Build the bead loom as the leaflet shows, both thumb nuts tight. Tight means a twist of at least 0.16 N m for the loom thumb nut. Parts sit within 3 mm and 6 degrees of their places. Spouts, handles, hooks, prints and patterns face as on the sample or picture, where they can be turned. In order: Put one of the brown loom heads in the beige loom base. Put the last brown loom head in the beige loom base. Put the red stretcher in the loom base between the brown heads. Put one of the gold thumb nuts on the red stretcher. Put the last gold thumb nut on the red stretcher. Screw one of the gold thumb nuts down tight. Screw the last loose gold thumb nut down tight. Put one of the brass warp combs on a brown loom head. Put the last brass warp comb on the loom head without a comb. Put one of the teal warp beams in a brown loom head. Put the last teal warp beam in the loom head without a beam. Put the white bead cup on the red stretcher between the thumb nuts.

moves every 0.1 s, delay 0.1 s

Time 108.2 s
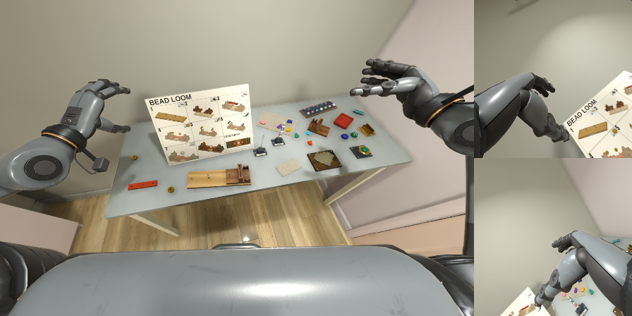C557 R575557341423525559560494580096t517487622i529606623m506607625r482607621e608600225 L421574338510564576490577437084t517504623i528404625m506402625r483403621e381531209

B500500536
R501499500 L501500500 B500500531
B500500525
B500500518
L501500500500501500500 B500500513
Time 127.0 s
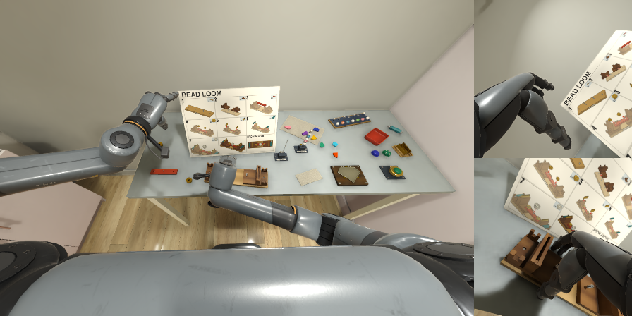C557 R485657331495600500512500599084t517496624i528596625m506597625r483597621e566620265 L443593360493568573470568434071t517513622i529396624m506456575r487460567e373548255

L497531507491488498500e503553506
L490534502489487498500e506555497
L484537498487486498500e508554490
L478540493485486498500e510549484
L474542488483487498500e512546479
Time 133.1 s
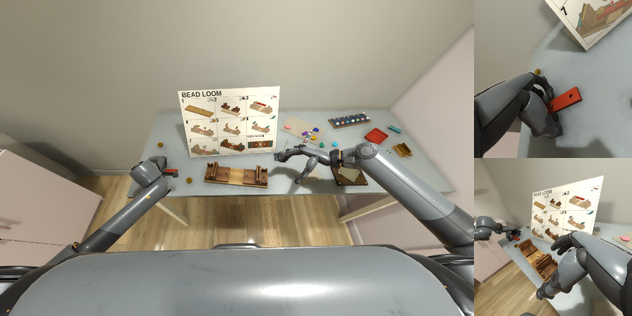C557 R547630321431564467456499590084t517496624i528596625m506597625r483597621e619586232 L413665339481598502522506403017t517477607i526431609m506456575r487460567e394606230

Li500504500
Lt500498500i499504500
Lt500497500i499504500
Li500502501
Lt501497499i500504498m500500499r500500499
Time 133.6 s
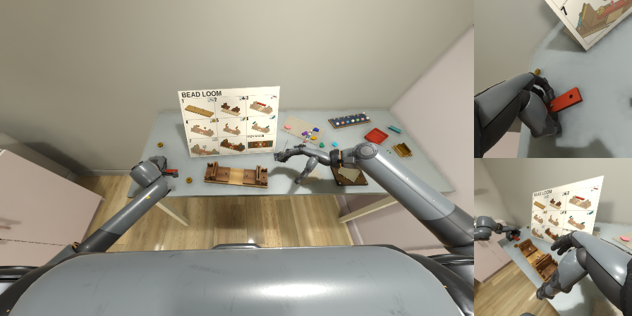C557 R547630321431564467456499590084t517496624i528596625m506597625r483597621e619586232 L413665339481598502522506403012t517474607i526436609m506456575r487460567e394606230

Lt501492497i499508496m500500497r500500497
Lt502488496i499512494
Lm500500497r500500497
Lt502487496i499513494m500500497r500500497
Lt502487495m500500497r500500497
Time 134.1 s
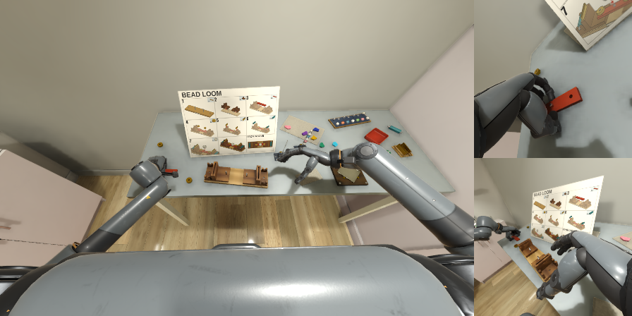C557 R547630321431564467456499590084t517496624i528596625m506597625r483597621e619586232 L413665339481598502522506403010t517473607i526436609m506456571r487460563e394606230

Li499514493m500500497r500500497
hold
Lm500500497r500499497
L500498500
L500494500m500500497r500499498
L501484501t502489496i499512494m500500497r500499498
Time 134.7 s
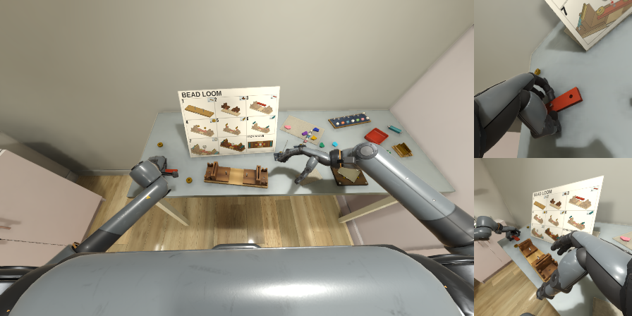C557 R547630321431564467456499590084t517496624i528596625m506597625r483597621e619586232 L413664339481598502522506403010t517473607i525436609m506456566r487459558e394606230

L503471500t501493498i499508496e492492502
L509462499t501495498i499507497m500499498r500499499e491491504
L518457499500501500500m500499499
L529459498
R500500500 L539466497499502500500t501493498i499508496
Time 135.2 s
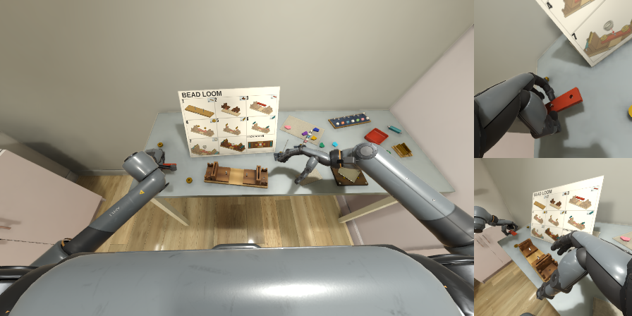C557 R547630321431564467456499590084t517496624i528596625m506597625r483597621e619586232 L419646338481598502522506403011t517473607i525436609m506455563r486457556e392604233

L546476496t501492497i499510495
L550485496500502500500t502490497i499511495
L552492496500502500500t502492497i499510495
L553496496t502490496i499511494e522515526
L553499496499502500500t502489496i499512494
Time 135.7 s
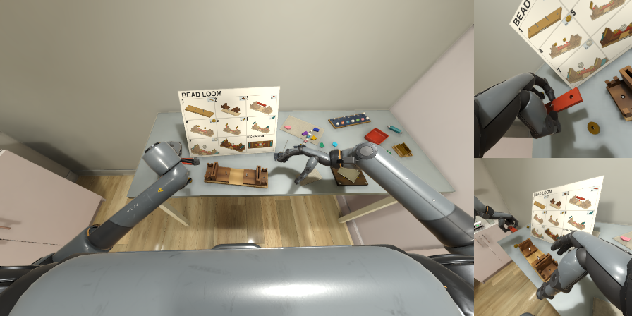C557 R547630321431564467456499590084t517496624i528596625m506597625r483597621e619586232 L445637336481598503518506402011t517473608i525436609m506455563r486457556e401612245

L553501496t502488495i499513493
L553501496500502500500t502487495i499514493
L553501496
L553504495500502499500
L552508495e533506518
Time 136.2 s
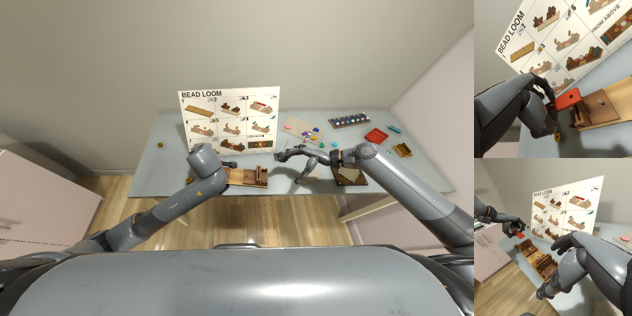C557 R547630321431564467456499590084t517496624i528596625m506597625r483597621e619586231 L474637334481598503516506401011t516473608i525436609m506455563r486457556e419619257

L548512496e530504516
L541517497500501500500
L531521498
L518523498499501499500
L508519499t502489496i499512493
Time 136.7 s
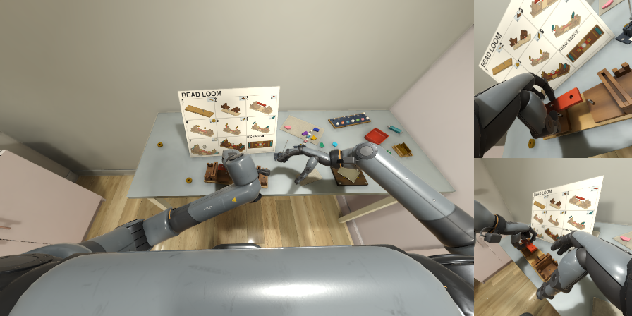C557 R547630321431564467456499590084t517496624i528596625m506597625r483597621e619586231 L495645332481598503514506401011t516473608i525436609m506455563r486457556e431620262

L502512499500501499500t502490496i499511494
L500506500t502495498i500507496
hold
hold
Lt501495498
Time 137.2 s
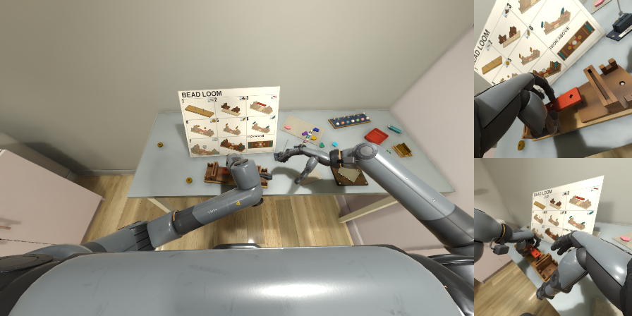C557 R547630321431564467456499590084t517496624i528596625m506597625r483597621e619586231 L497651332482598503513505401011t517473608i525436609m506455563r486457556e432621261

hold
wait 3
L500501500
L499502500
L499504500501501500500
L500505500
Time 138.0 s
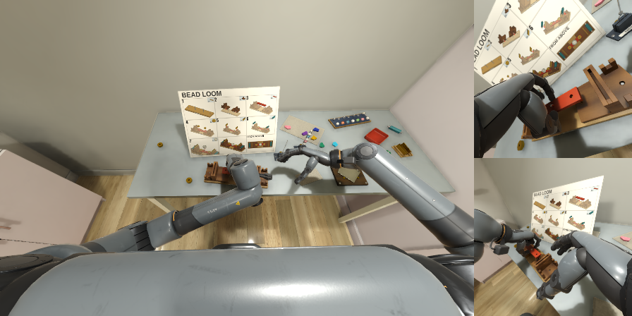C557 R547630321431564467456499590084t517496624i528596625m506597625r483597621e619586231 L497651332482598503513505401011t517473608i525436609m506455563r486457556e431621260

L500504500500500500500
L500503500
L500503500
L500504500
L499504500
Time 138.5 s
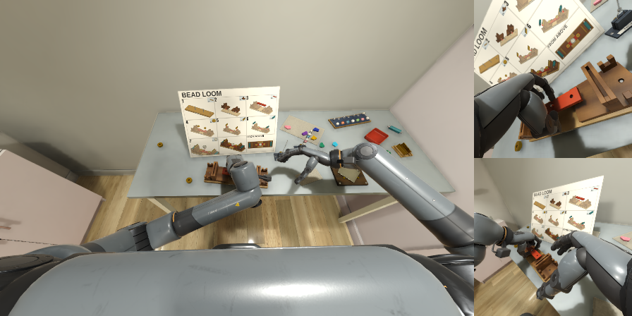C557 R547630321431564467456499590084t517496624i528596625m506597625r483597621e619586231 L497653332482598503512506401011t517473608i525436609m506455563r486457556e431621260

L499504500
L500505500
L500506500
L500506500
L500506500
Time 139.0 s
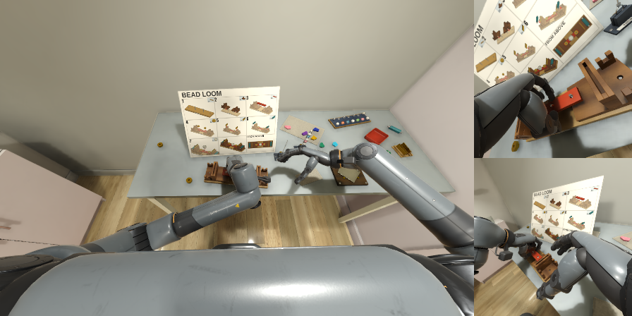C557 R547630321431564467456499590084t517496624i528596625m506597625r483597621e619586231 L497656332482598503512506401011t517473608i525436609m506455563r486457556e431621259

L500505500
L500505500
L500505500
Lt500494498
Lt501493498i499509496
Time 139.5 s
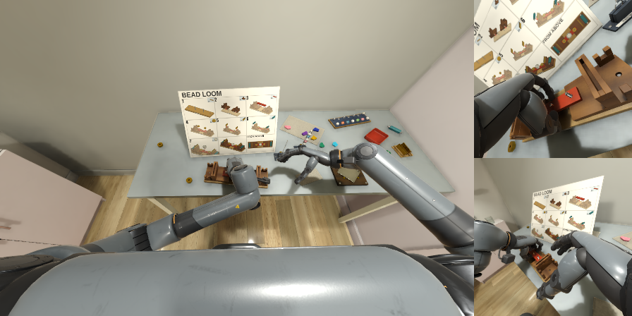C557 R547630321431564467456499590084t517496624i528596625m506597625r483597621e619586232 L497659332482598504512506401011t517473607i526436609m506455563r486457556e431621259

L499504500t501492497i499510495
Lt501490497i499512495
Lt501491497i499510495
L500502500t501497499i500504498
L500500500t500501500i500499500
L499500500500500500500t500502500i500499500
Lt500503500i500498500
Lt500503500i500498500
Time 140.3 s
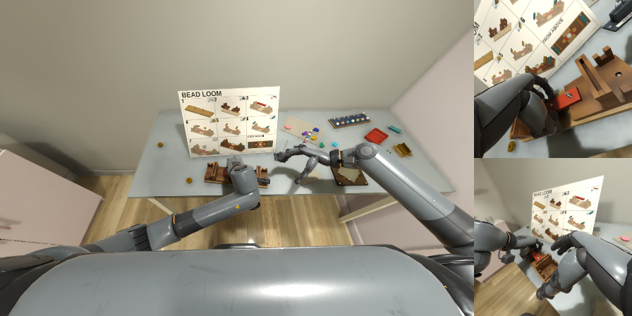C557 R547630321431564467456499590084t517496624i528596625m506597625r483597621e619586231 L497659332482598504512506401013t516475607i526434609m506455563r486457556e431621259

L500500500t500505500i500494500m500500501r500500501
Lt501505500i501493500m500501505r500501505
Lm500502507
Li500498500m500502507r500501505
Lm500500506r500501505
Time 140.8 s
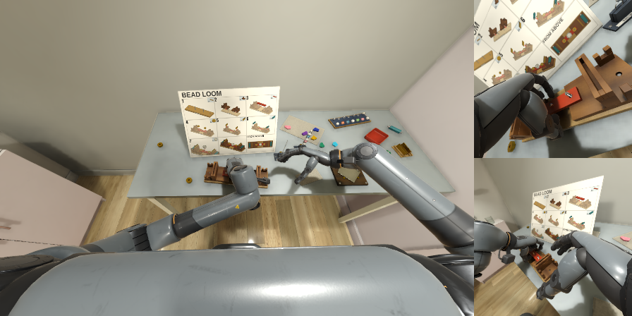C557 R547630321431564467456499590084t517496624i528596625m506597625r483597621e619586231 L497659332482598504512506401022t517480607i526427609m506457569r487458561e431621259

Lm500499505r500501505
L500496500
L500491500e499498504
L500482500r500500501e499498506
L500475500
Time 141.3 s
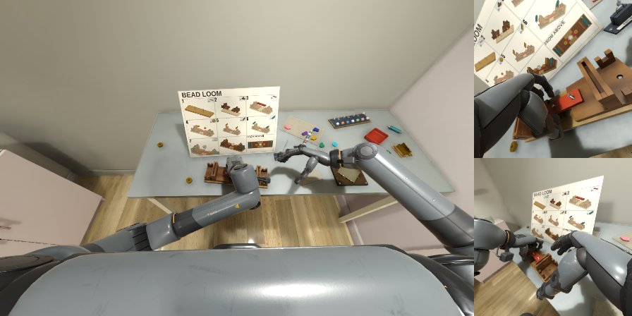C557 R547630321431564467456499590084t517496624i528596625m506597625r483597621e619586231 L497654332482598504512506401022t517481607i526427609m506456575r487460566e431621260

L500476500
L500481499
L500489499
L500496500
hold
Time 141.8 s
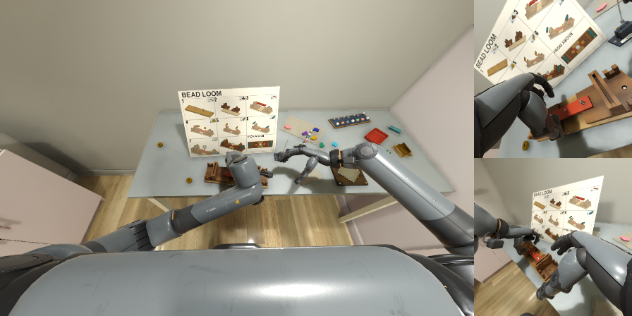C557 R547630321431564467456499590084t517496624i528596625m506597625r483597621e619586232 L497646332482598504512506401023t517481607i526427609m506456575r487460567e431620262

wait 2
Lt500501503i500497505m500500503
Lt500509511i501487513m500497519
Lt499521516i502476515m500476541
Lt500528511i502474508m500453543
Lt500521503i501485502m500443527
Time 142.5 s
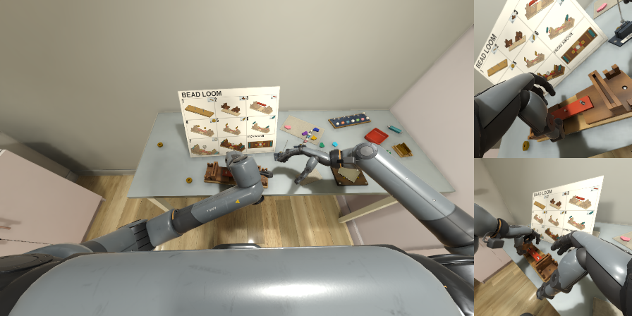C557 R547630321431564467456499590084t517496624i528596625m506597625r483597621e619586231 L497646332482598504512506401042t517490619i527412623m506452598r487460567e432620262

Lm500465509
Lt500505499i500497499m500480500
hold
hold
L496492501t500497501i500501501m500502500
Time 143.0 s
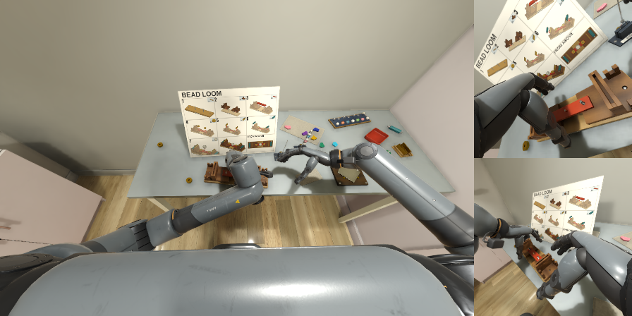C557 R547630321431564467456499590084t517496624i528596625m506597625r483597621e619586231 L497646332482598504512506401096t517513622i529396624m506394625r487460567e432620262

L491485501500501500500t500492502i499507501m500509500
L480482503500502499500t500487501i499512500m500512500
L468482505500503499500t500488501i499512500m500512500
L457486507500504499500t500489500i499510500m500512500e464492491
L450491508500505498500t500489500i499511500m500512500e458489486
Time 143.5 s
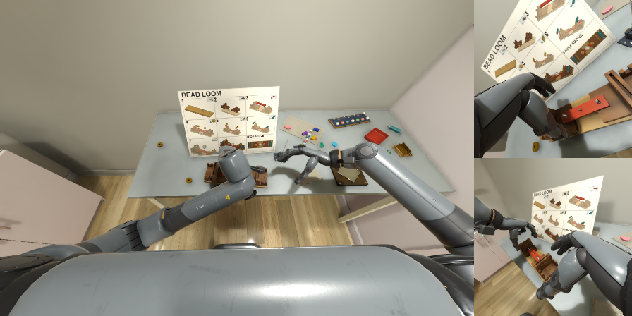C557 R547630321431564467456499590084t517496624i528596625m506597625r483597621e619586231 L486638334483598504509506401074t517499624i528410625m506407625r487460567e421618259

L447495509499505498500t500489500i499511500m500512500e457488481
L447498510499506498500t500490500i499511500m500512500e460485479
L448499512500506498500t500490500i500505500m500510500e462482478
L448499514500506498500t500492500i500505500m500505500
L449499517499507498500t500498500m500503500
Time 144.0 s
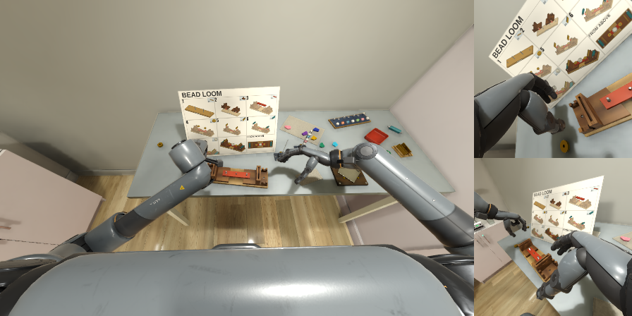C557 R547630321431564467456499590084t517496624i528596625m506597625r483597621e619586231 L458636340488599505498505400042t517483624i526424625m506425625r487460567e400610249

L450500520499507498500t500501500i500501500m500501500
L452500522500507497500t500496499i500504499m500504499r500500499
L453500525500507497500t500498500i500501500m500501500r500501500
L454499528499507498500t500496500i500502500m500502500r500500499
L455499531499506498500t499500500i500499500m500498500r500500501
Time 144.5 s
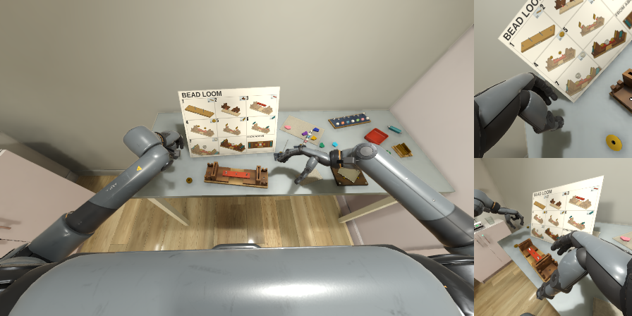C557 R547630321431564467456499590084t517496624i528596625m506597625r483597621e619586232 L431636352493600504485503401035t517479624i526428625m506428624r487460566e388599247

L457501532499506498500t500501500
L458502534499506498500t500501500
L459505534499506498500
L462510533499505498500
L467518528500504498500
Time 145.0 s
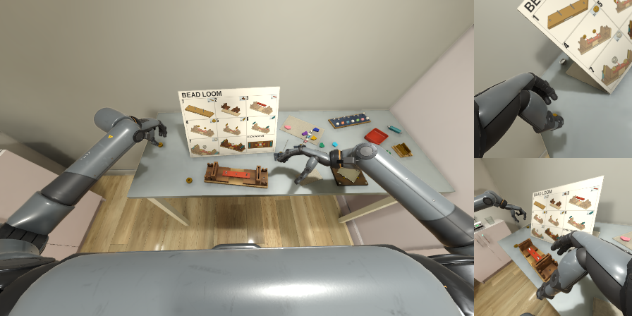C557 R547630321431564467456499590084t517496624i528596625m506597625r483597621e619586231 L411637368497600503474502403036t517480624i526427625m506427624r487460567e385592256

L474524523500504499500
L483525514500503500500
L491522507500502500500
L496516502
L500509500
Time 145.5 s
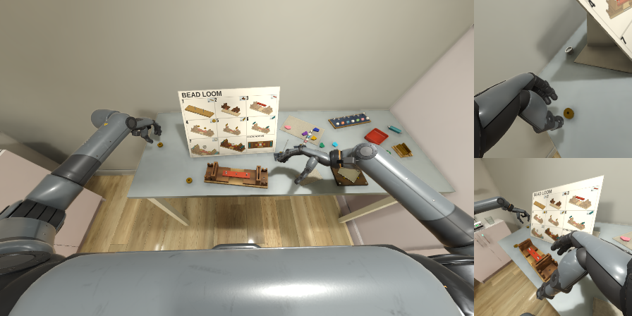C557 R547630320431564467456499590084t517496624i528596625m506597625r483597621e619586231 L398648379499600502468501405036t517480624i526427625m506427624r487460567e389592266

L500504500
L500501500
hold
hold
hold
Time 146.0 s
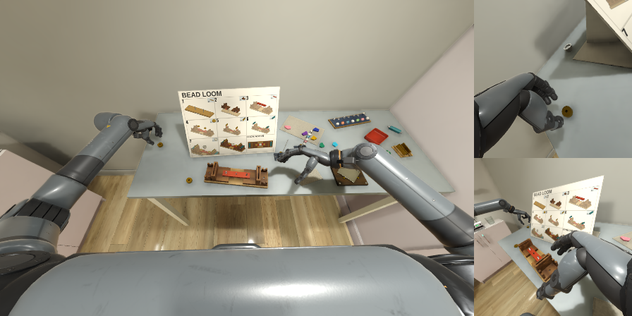C557 R547630321431564467456499590084t517496624i528596625m506597625r483597621e619586231 L398651379499600502468501405036t517480624i526427625m506427624r487460567e390593267

L502502499
L505506499
L507510498
L507513498
L504515499
L502515499500500499500
